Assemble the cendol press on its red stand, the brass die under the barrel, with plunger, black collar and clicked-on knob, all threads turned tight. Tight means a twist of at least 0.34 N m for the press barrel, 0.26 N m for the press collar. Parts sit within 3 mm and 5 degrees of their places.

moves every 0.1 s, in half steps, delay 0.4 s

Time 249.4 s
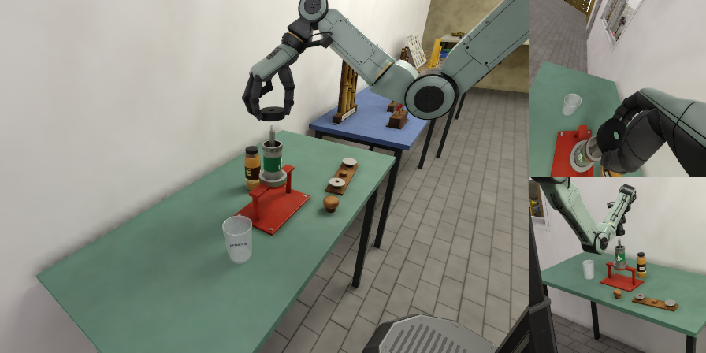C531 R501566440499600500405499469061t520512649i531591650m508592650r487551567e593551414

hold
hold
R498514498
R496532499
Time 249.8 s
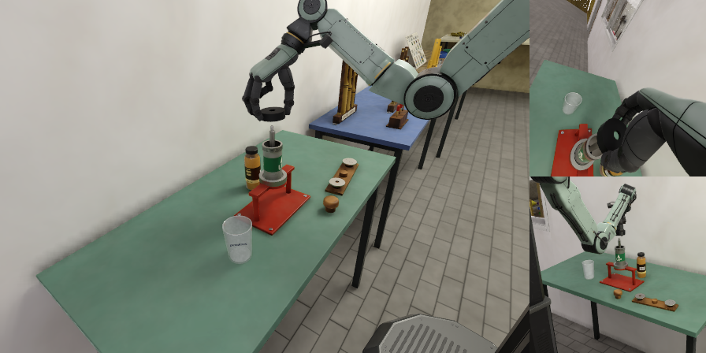C531 R501567440500600500405500469061t520512649i531591650m508592650r487551567e592551414

R498544498
R500546500
R500540500
R500530500
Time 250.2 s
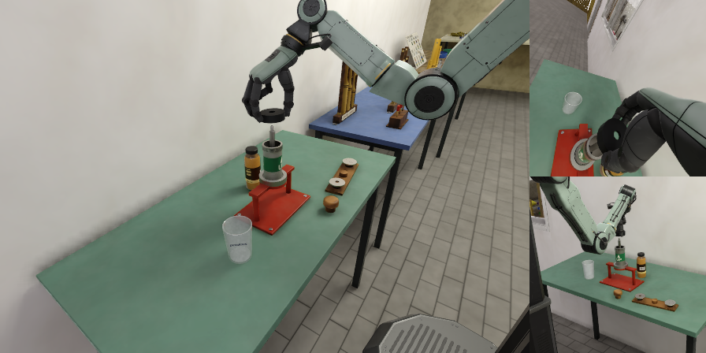C531 R501569440500600500405500469061t520511649i531591650m508592650r487551567e593551414

R500520500
R500514500
R500506500
hold
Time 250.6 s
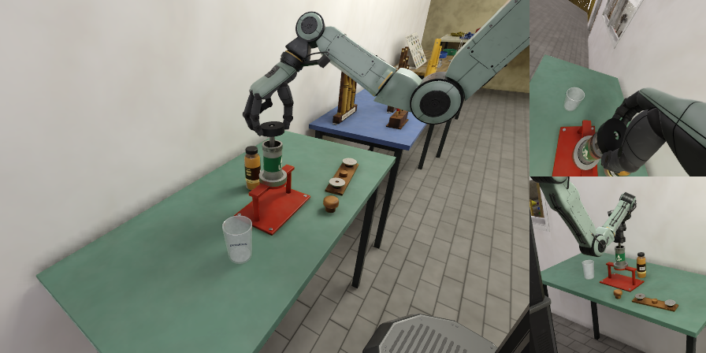C531 R501578440500600500405500469061t520511649i531591650m508592650r487551567e595553412

hold
R500512500
R500526500
R500528500
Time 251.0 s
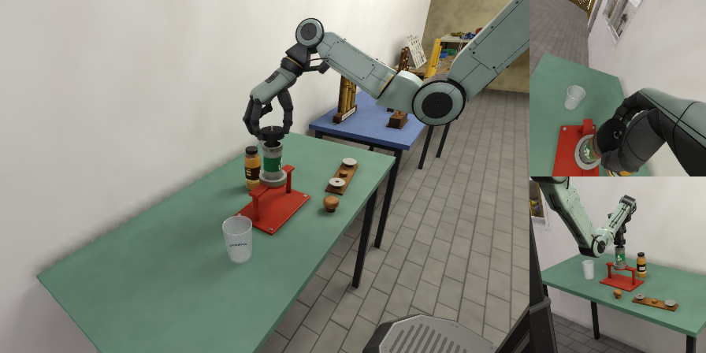C531 R501581440500600500405500469061t520511649i531591650m508592650r487551567e596553411

R500524500
R500518500
R500512500498504500500
R500504500500524500500
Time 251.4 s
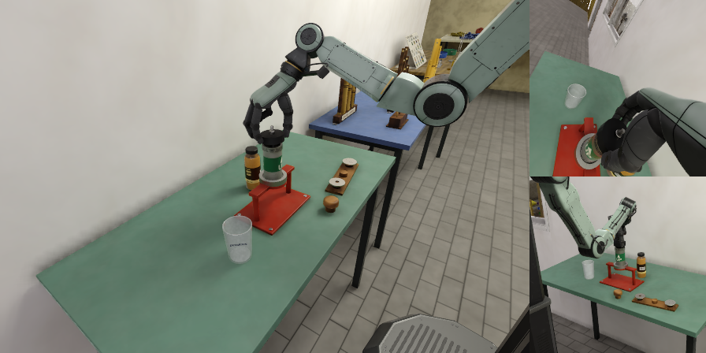C531 R501584440500600500405500469061t520511649i531591650m508592650r487551567e597554411

R502502502500546500500t502521498i498490498
R502500500500562500500
R502500500502568500500
R502500500502570500500
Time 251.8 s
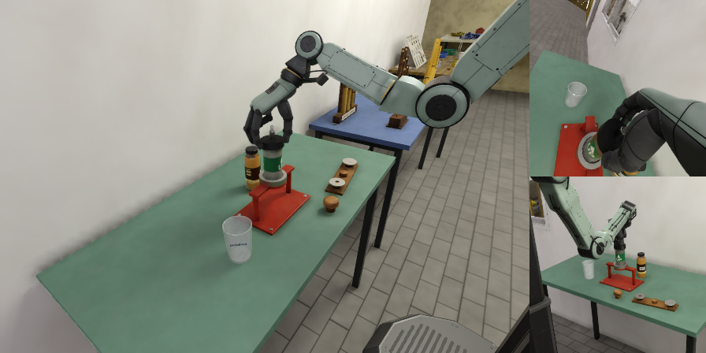C531 R501588440500600500404500472061t519511649i531591650m508592650r487551567e598555410

R502500500500570500500
R502500500500568500500
R504500497502568500500
R504500497502570500500
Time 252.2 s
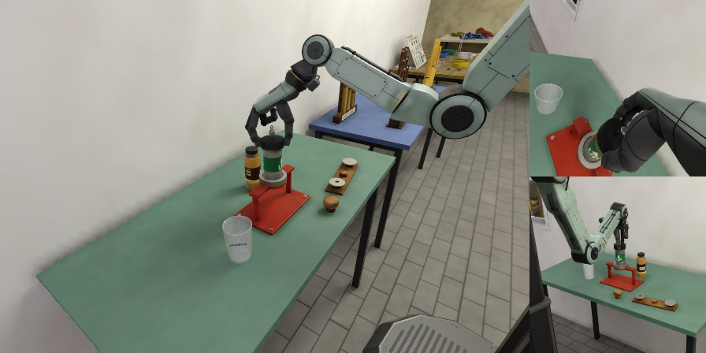C531 R501588440500600500402500519061t520512649i531591650m508592650r487551567e603558404

R502500498500572498500
R502500498500574498500
R502500498502574498500
R501500496502576498500
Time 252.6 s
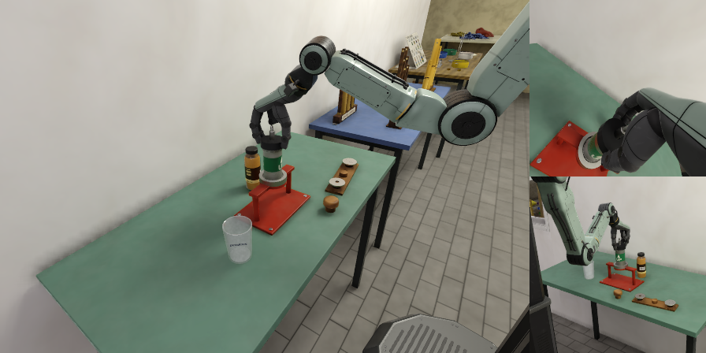C531 R501588441500600500425500566061t520512649i531592650m508592650r487551567e604560398

R501500496500580498500
R501500496500580498500
R501500496500572498500
R501500496500558498500
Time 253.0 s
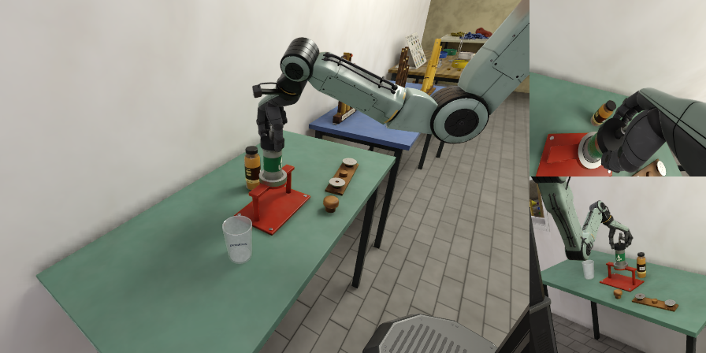C531 R501588441500600500471500596061t520512649i531592650m508592650r487551567e596557395

R501498496500536498500
hold
hold
R499500496t501518499m500489497
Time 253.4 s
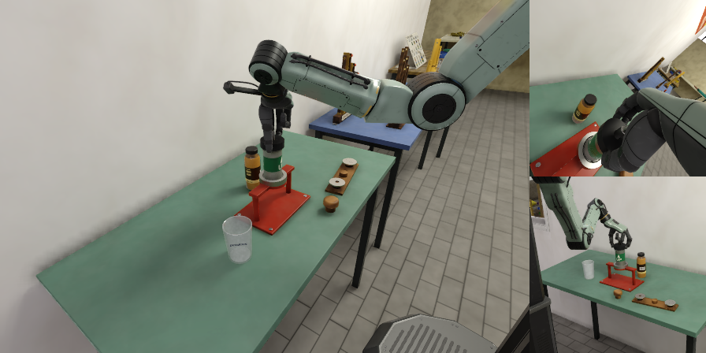C531 R502588441499600500527500596061t520512649i531592650m508592650r487551567e583549395

R499500496498498498500t500508500i499495500m500495499
R499500496498496498500t499500500i500501500m500500501
R499500496498492500500t500499500m500501500
R499500496500472500500
R498500498500450500500t500499500i500500499m500500499
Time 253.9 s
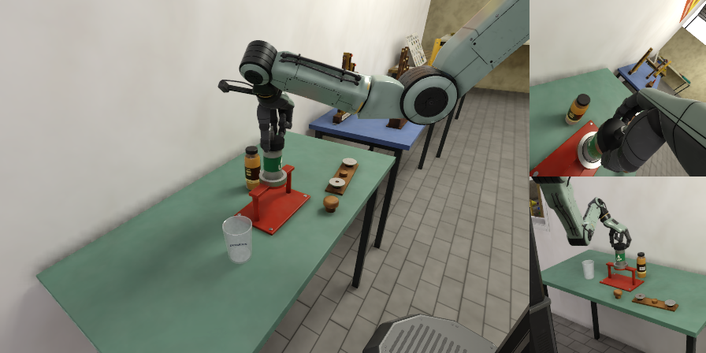C531 R502588441500600501537499593061t521512649i531592650m508592650r487551567e578546395

R500500498498432500500t500498500i500501500m500501500
R500500498498420500500t500495500i500506500m500506500r500499502
R500500498500418500500t499496500i500510500m500510500r500498506
R498500498500422502500t499498500r500499506
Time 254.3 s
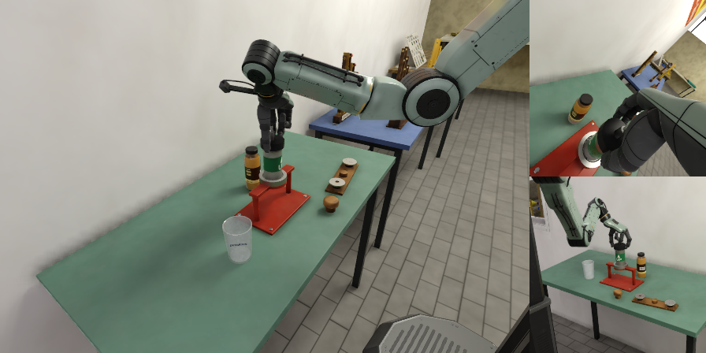C531 R502588440500600500528500596065t520511649i531594650m508595650r487551567e581548395

R498502500500424502500t499501500i500503500m500504500r500499507
R500502500500426500500t499502500m500499500r500499506
R502500500498430500500t500502500r500499505
R500500500498432502500r500499503
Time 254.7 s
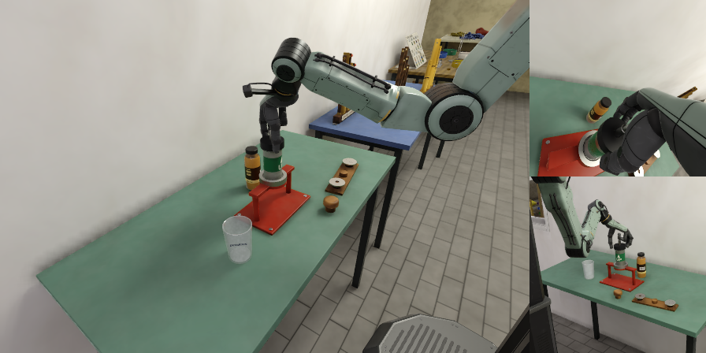C531 R502588440501600500472500596074t520507649i531600650m508600650r487550570e594556395

R500502500498432502500t500501500
R500500500498430500500r500500501
R500500500498430500500
R500500500498430500500
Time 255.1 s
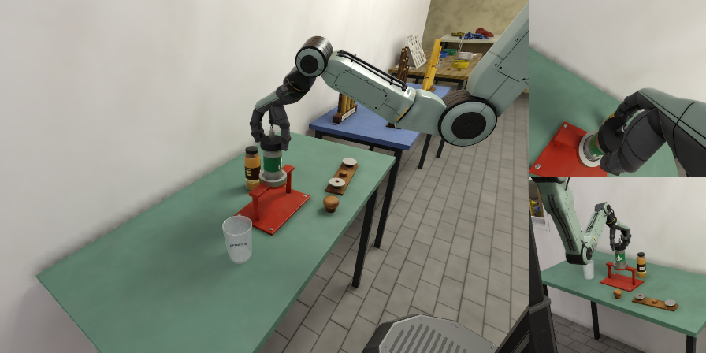C531 R501588440501600500425500566076t519508649i531604650m508603650r487549578e603559397

R500500500498430500500
R498500500498428500500
R500500500498424498500
R500500500498422498500
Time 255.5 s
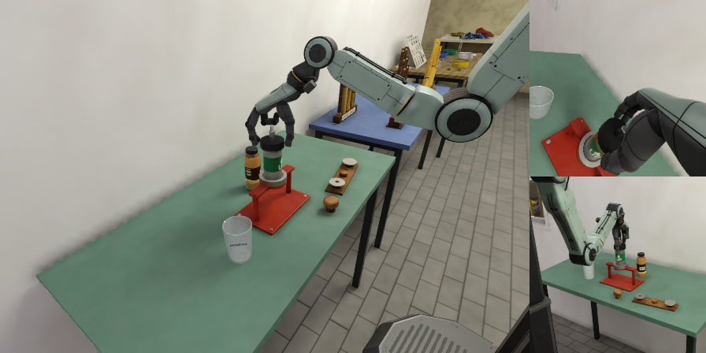C531 R501588440500600500402500520075t520509649i531603650m508603650r487548579e604559402

R502500500500420498500
R502500500500416498500
R502498500498414498500
R500498500498418498500
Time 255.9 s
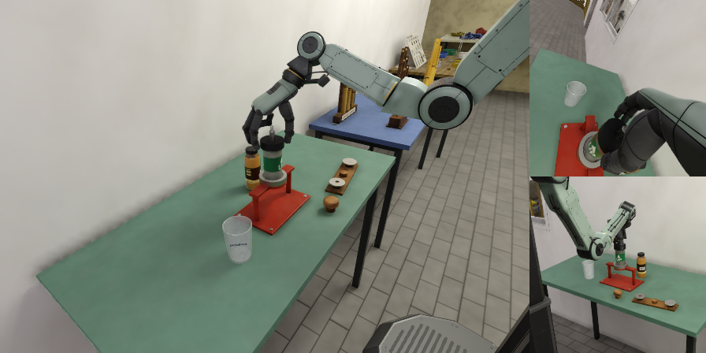C531 R501588440500600500406500465075t520509649i531603650m508603650r487549580e598554411

R500498500498422498500
R502498500500432498500
R502496500500448500500
R502498500500472500500
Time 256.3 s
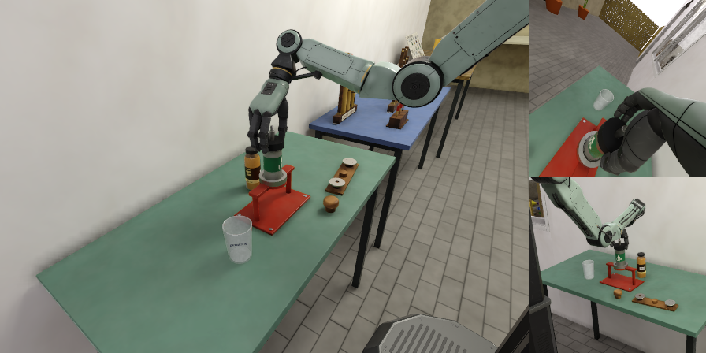C531 R502588439500600501445500416075t520509649i531603650m508603650r487549580e585544421

R502498500
hold
hold
Rt500501500i500498500m500498500
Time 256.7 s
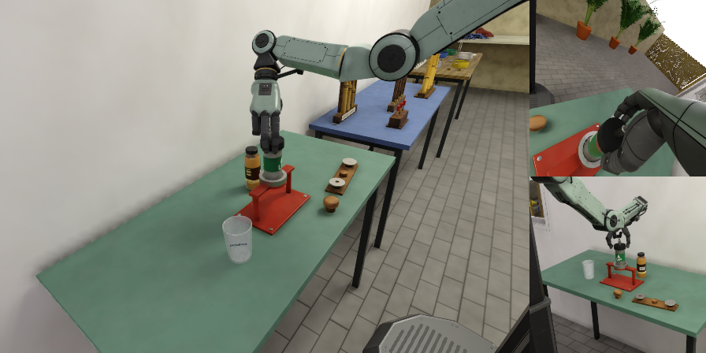C531 R502588439500600500493500400075t520509649i531603650m508603650r487549580e572530426

R498500500500502500500t500504500i500495500m500495500
R500500500500504500500m500495500
R500500500500506500500t500504500i500495500m500495500
R500500500500506500500t500499500i500495500m500495500
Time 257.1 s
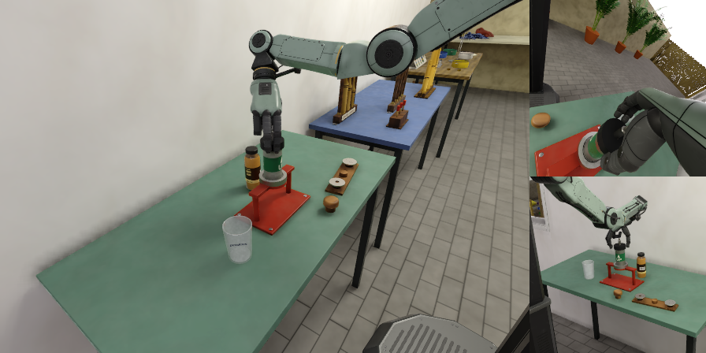C531 R502588439500600500497500400075t520509649i531603650m508603650r487549580e571529426

R502500500500510500500i500495500m500495500
R502500500500528500500i500495500m500495500
R500500500500548500500i500495500m500499500
R500500502500566500500t500503500i499499500m500498499
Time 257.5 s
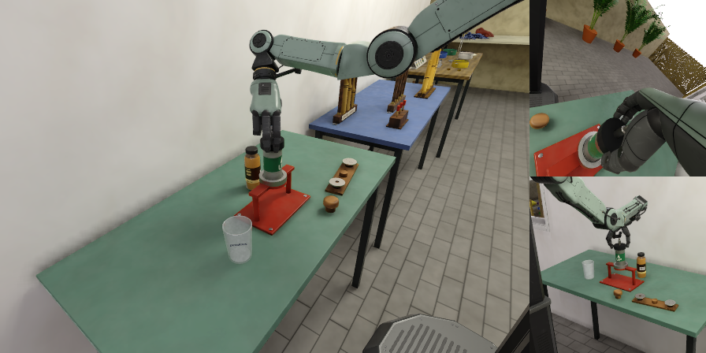C531 R502588439500600500494500400068t519511649i531598650m508598650r487549580e572530426

R500500502500578500500t501511500i499496500m500495499r500500498
R498500502500584500500t501518499i499492499m500491498r500500496
R498500502500586500500t501520498i499490498m500489497
R500502502500584502500t501520498i499488498m500488497r500500496
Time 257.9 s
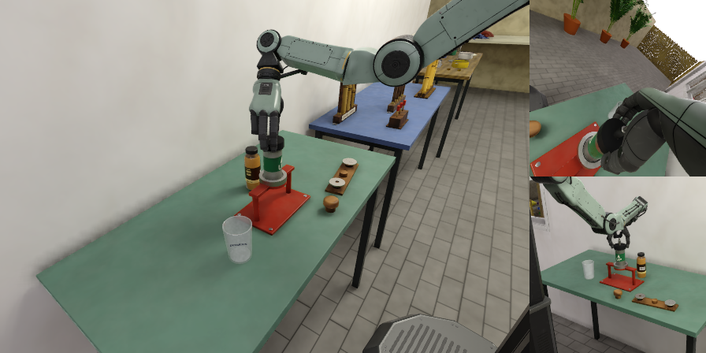C531 R502588439500600500473500404065t519510649i531593650m508594650r487549580e577536424

R500500500502580502500m500488497r500500497
R500500502502576500500r500500497
R500500502500574500500r500501497
R502500502500572500500
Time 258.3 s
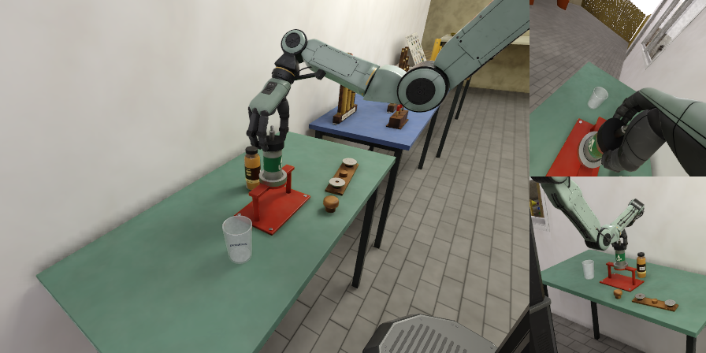C531 R501588440501600499422500437062t519513649i531593650m508594650r487549576e591549417

R502500500502570500500r500501497
R502500500502570500500
R502500500502570500500r500501497
R502500500502568500500
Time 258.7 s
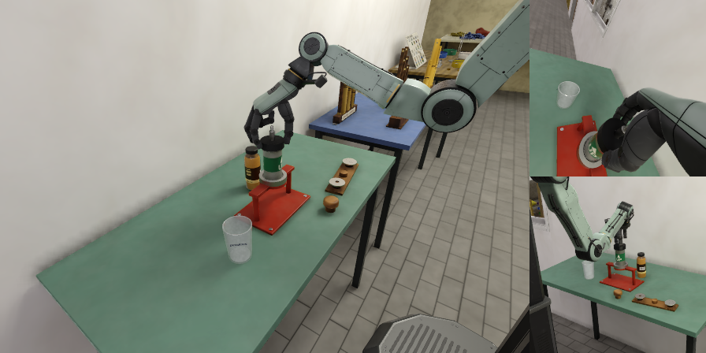C531 R501588440500600499400500492061t519513649i531593650m508594650r487549572e601557407

R502500500502568498500
R502500500502570498500r500501499
R502500500502572498500
R504500499502574498500
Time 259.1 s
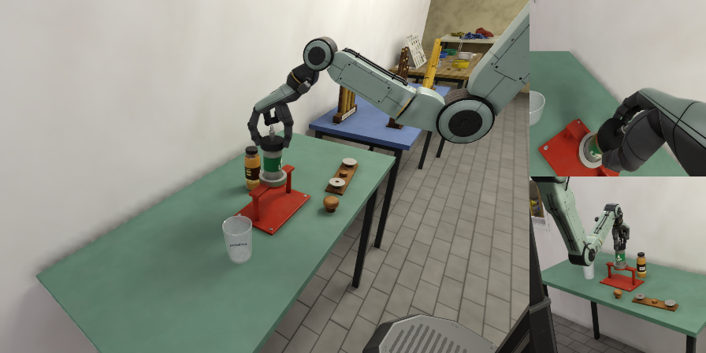C531 R501588440500600499410500544061t519513649i531593650m508594650r487550569e605560400

R504500499502576498500
R502500498502578498500
R502500498500582498500
R502498498500578498500
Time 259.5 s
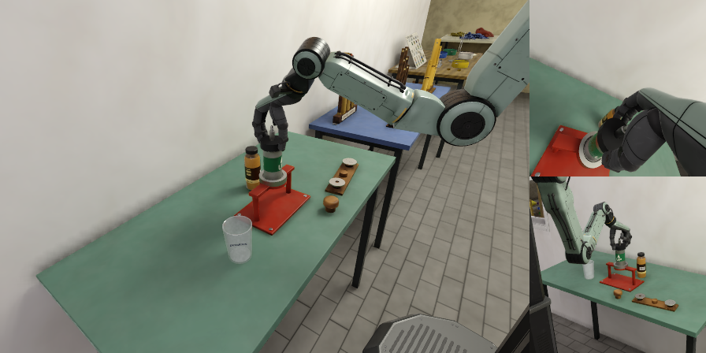C531 R501588440499600499445500583061t519513649i531593650m508594650r487551568e601559396

R502498498499566496500
R502498498500548498500
R502498498500524498500
hold
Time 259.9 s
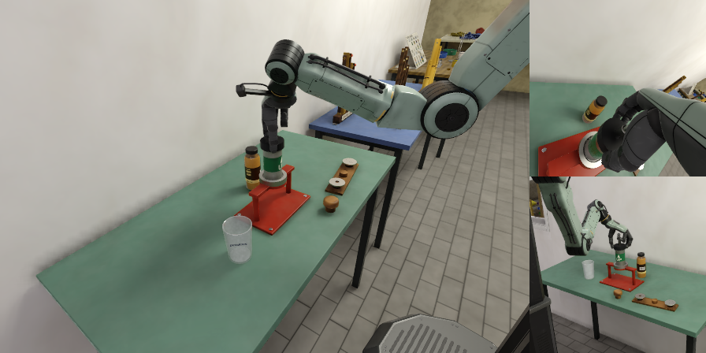C531 R502588441499600500502500600061t520513649i531593650m508594650r487551568e588553395

hold
R502498498500498500500t500513499i499493499m499492499
R500498498500496500500t500503500i500498500m500498500
Rt500499500i500501500m500501500
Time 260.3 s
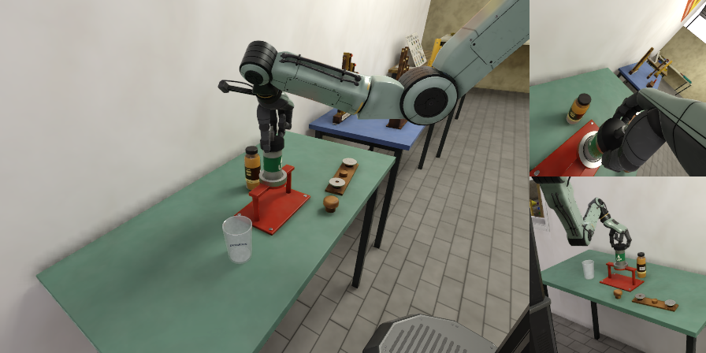C531 R502588441500600500537500593061t519513649i531593650m508594650r487551568e578546396

R502498498500492500500
R500500498500472500500t499499500i500501500m500501500
R500500500500450500500t499499500
R500500500500432500500t500496500i500503500m500503500
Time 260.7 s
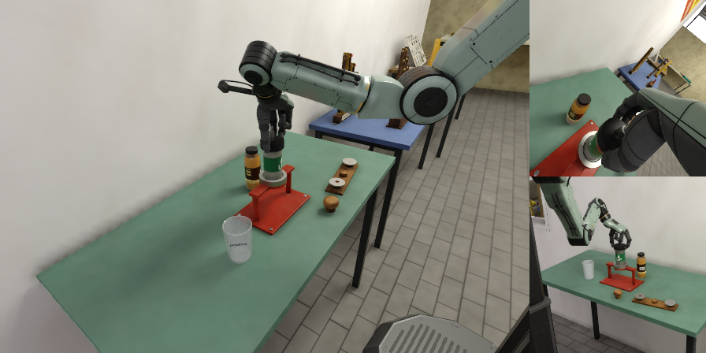C531 R502588441500600500537500593062t520513649i531593650m508594650r487551568e578546396

R500500500500422500500t500495500i500508500m500508500r500498504
R500500498500420500500t500497500i499509500m500507500r500497507
R500500500500422502500t500500499i499505500r500497508
R498500500498424502500t500502500r500499507
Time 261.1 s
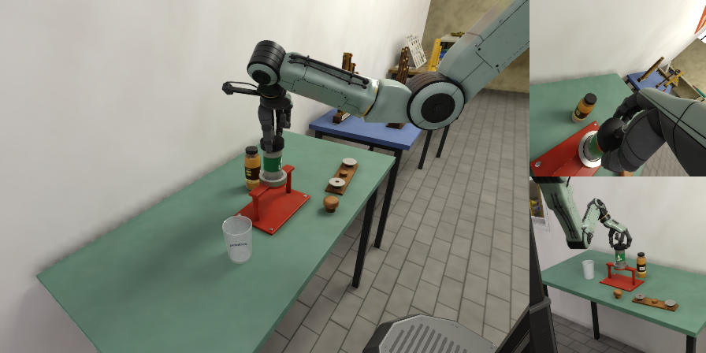C531 R502588440500600500517500599066t520511649i531596650m508596650r487551568e584550395

R500500500498426500500i500499500r500500505
R500500500500430500500
R500502500498432502500r500500502
R500502500498432502500
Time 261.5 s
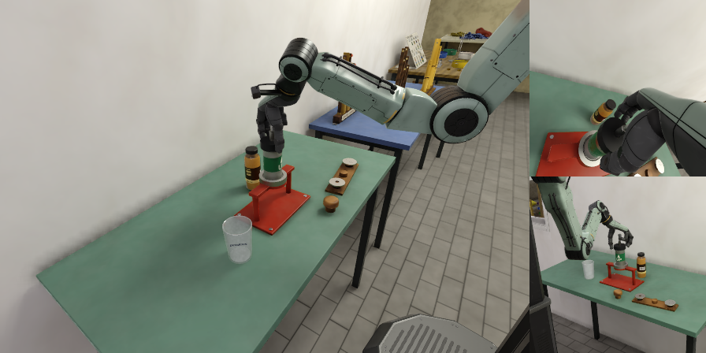C531 R502588440501600500459500591077t520507649i531604650m508603650r487548574e597557395

R500500500498430500500
R500500500498430500500
R498500500498430500500
R500502500498430500500
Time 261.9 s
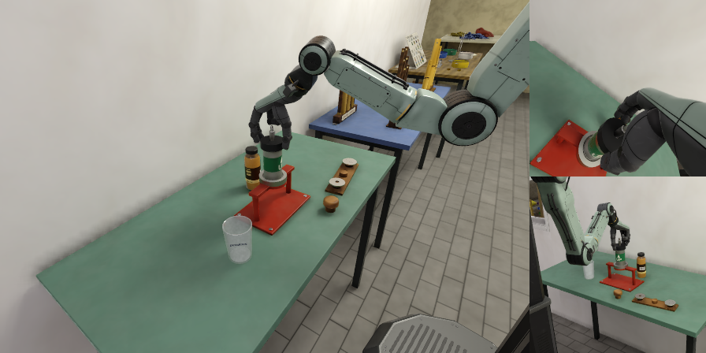C531 R501588440501600500417500556075t520509649i531603650m508603650r487548579e604560398

R500500500498430500500
R500500500498426498500
R500500498498422498500
R500500500498418498500
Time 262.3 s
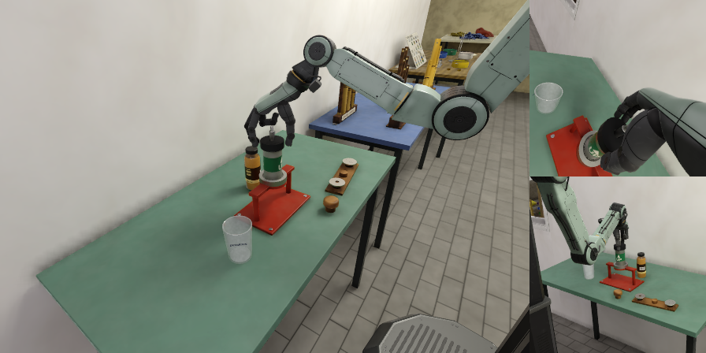C531 R501588440500600501400500506075t520509649i531603650m508603650r487548579e603558404

R502500500498416498500
R502498500498416498500
R502498500498416500500
R500498500500420500500
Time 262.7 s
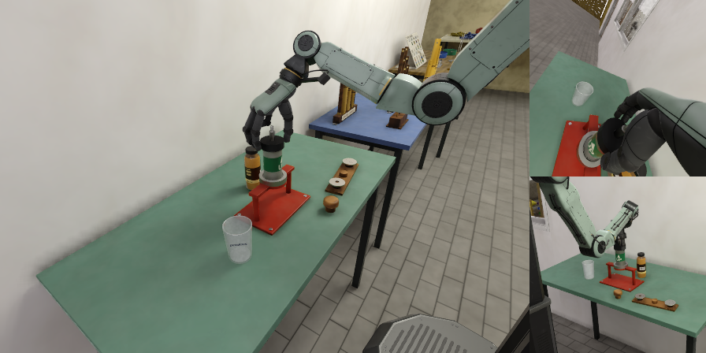C531 R501588440500600501413500452075t520509649i531603650m508603650r487548579e595552413

R500498500500434498500
R502498498500450498500
R502498498500472498500
hold
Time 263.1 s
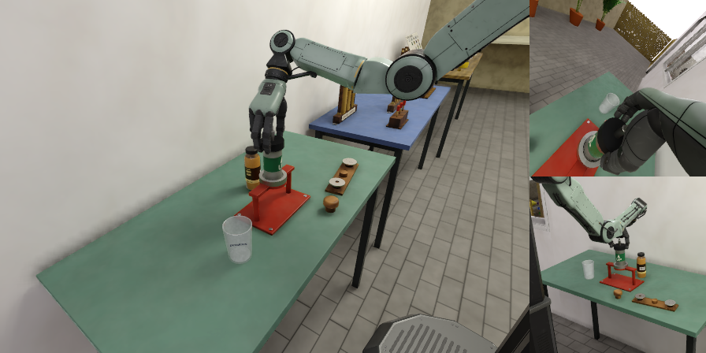C531 R502588440499600500459500409075t520509649i531603650m508603650r487548579e581540423

R500498502500500500500
hold
R500500500t500501500i500499500m500498500
Rt500504500i500495500m500495500
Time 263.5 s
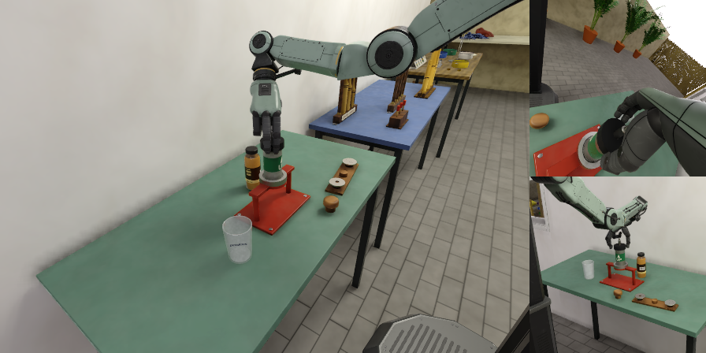C531 R502588439500600499496499400075t520509649i531603650m508603650r487548579e571529426

R500502500500502500500
R500500500500504500500t500504500i500495500m500495500
R502500500500506500500t499500500i501500500m500499500
R502500500500506500500t500505500i500499500m500498499r500500499
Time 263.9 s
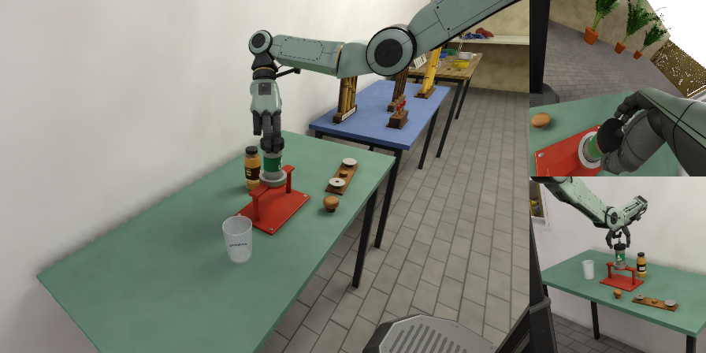C531 R502588439500600499497499400075t520509649i531603650m508603650r487548579e571529426

R500500500500510500500t501512500i500496500m500496499r500500497
R500500500500528500500t502519498i499492499m500492498r500500496
R500500498500548500500t502518498i499492499
R500500498500566500500t502520497i499490499m500490498r500500497
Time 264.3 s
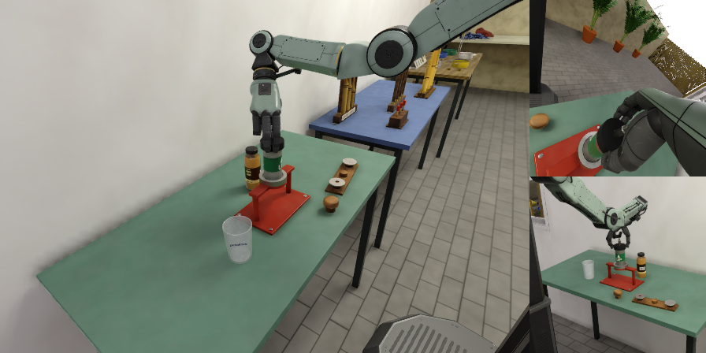C531 R502588439500600499494499400068t519511649i531598650m508598650r487548579e572530426

R500500498500578500500t501517498i499492499m500491499r500500497
R499500496500584500500t501514499i500493500m500492500r500500497
R500500498500586500500t501512499i500494500m500494500r500501497
R500500498500586502500t501511499i500496500m500495499r500501497
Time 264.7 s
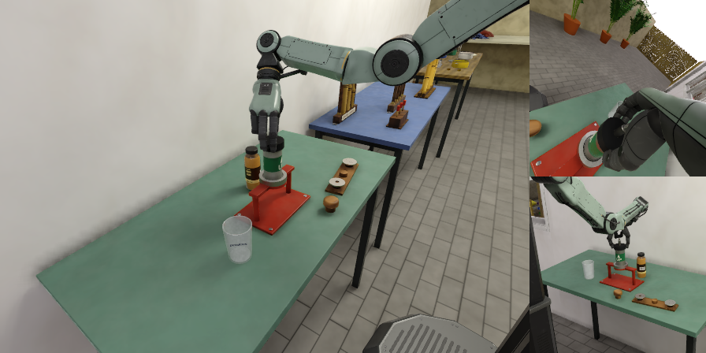C531 R502588440500600500473500404062t519515649i531596650m508595649r487548576e577536425

R500500498502582502500t502509499i499497499m500496499r500501497
R500500498502578500500t502507500i499498500m500498500r500501497
R500500498500574500500r500501498
R500500500500572500500r500501500
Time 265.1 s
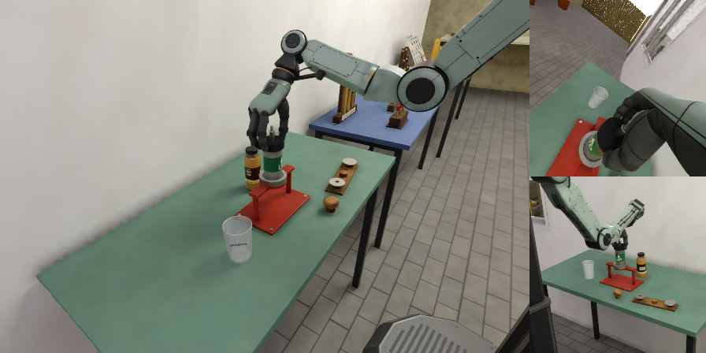C531 R501588440501600499423500437062t518514649i531595650m508595650r487549572e591549417

R500500498502572500500t502510499m500496499r500501500
R500500498502570500500i500496499
R500500498502570500500r500501499
R500500500502570500500
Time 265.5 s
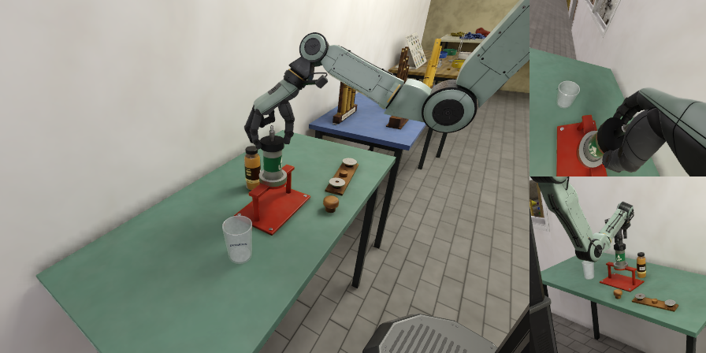C531 R501588440500600499400500491063t518513649i530596650m508595650r487550569e602557407

R500500500502570500500
R500500500500570500500
R498498500500572498500
R498500500502576498500
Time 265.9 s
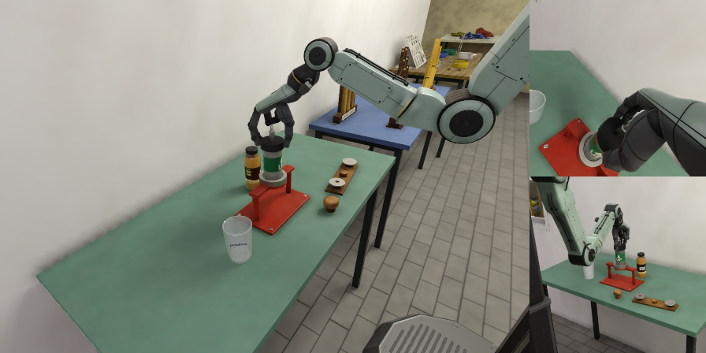C531 R502588440500600499410500543062t519514648i531596650m508595650r487551569e605560399

R500500500502578498500
R500498500500580498500
R500500500500582498500
R500500500502578500500
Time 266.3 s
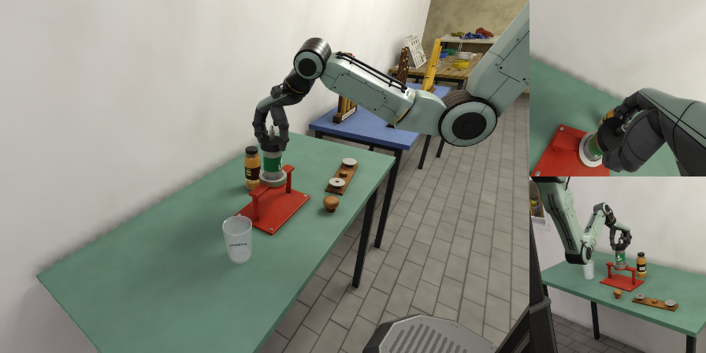C531 R502588440500600499444501583063t519514648i531596649m508595649r487552568e601559396

R500498500502566500500
R500498500500548498500
R500498500500524498500
hold
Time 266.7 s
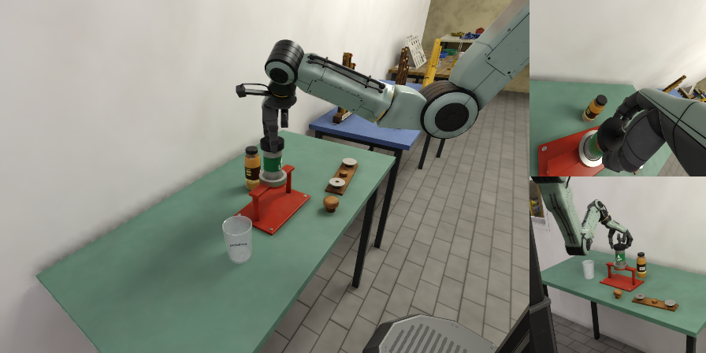C531 R502588440500600499501501600063t519514648i531596649m508595649r487552568e588552395

hold
Rt500509500i500497500r500500499
Rt500508500
Rt500504500i500499500m500498500
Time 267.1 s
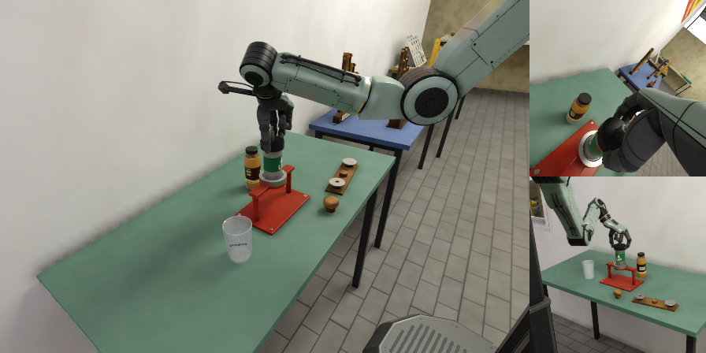C531 R502588440500600500537500593063t519514648i531596649m508595649r487552568e578546395

Rt500500499i499500500m500501500r500500501
R500500502500498500500t500499500i500501500r500500501
R500500500500494500500m500501500
R500498500500478500500t500499500i500501500m500501500
R500500500498458500500t500499500i500502500m500502500
R500502500498438500500t500495500i500506500m500507500r500499502
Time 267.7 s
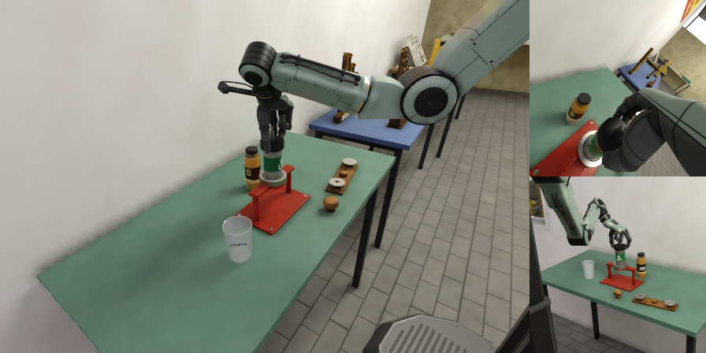C531 R502588440500600500537500593064t519513648i531596650m508596650r487552567e578546395

R500500500500424500500t500497500m500506500r500498506
R500500500500420502500r500499506
R500500500500420502500r500499507
R500500500500422502500t501501500r500499506
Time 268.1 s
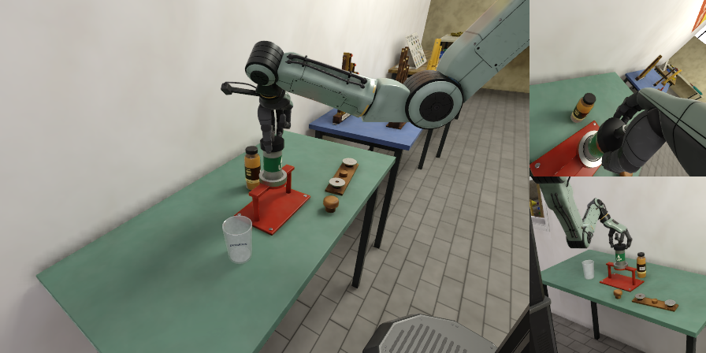C531 R502588440500600500520500598067t519511648i531597650m508597650r487552568e582549395

R500500498498426502500
R500500498498430502500r500499503
R500500500500432500500
R500502500500432500500
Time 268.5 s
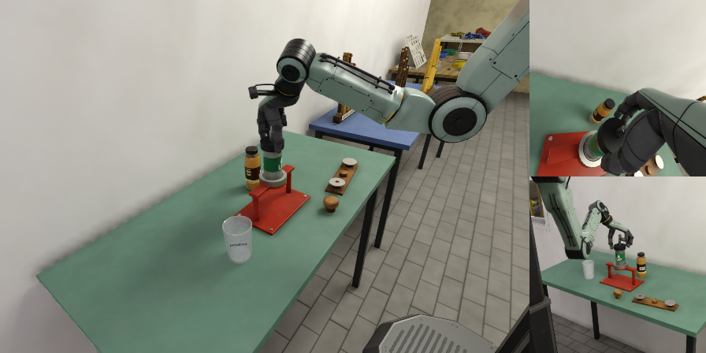C531 R502588440501600500462500593075t519509648i531603650m508603650r487550575e596557395

R500502498498430502500
R500500498498430500500
R498500500498432500500
R500500500498430500500
